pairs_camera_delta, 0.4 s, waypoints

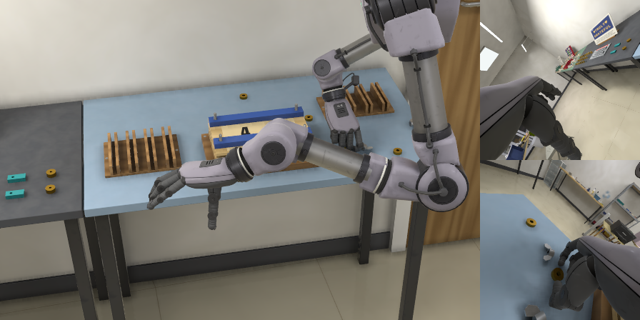R 295 -35 2176, 3 81 59, 35 54 -76, 17, tips 16 24 108, 23 69 110, 5 44 74, -11 40 66, -27 38 60. L -106 97 1492, -38 85 35, 91 40 2, 96, tips 15 12 123, 26 -105 124, 5 -106 125, -16 -106 122, -40 -102 103. Base. Camera 1264, -3 -81 -59

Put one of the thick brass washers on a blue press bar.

R: position x=+0 y=+5 z=+4 rotation rx=+0.1 ry=+0.0 rz=+0.0 grip=-5 thumb thumb_x=+0 thumb_y=+5 thumb_z=+0 index index_x=+0 index_y=-4 index_z=-1 middle middle_x=+0 middle_y=+0 middle_z=+0 ring ring_x=+0 ring_y=+0 ring_z=-1 little little_x=+0 little_y=+0 little_z=+0 | base forward=+0 left=+0 turn_left=+0.0
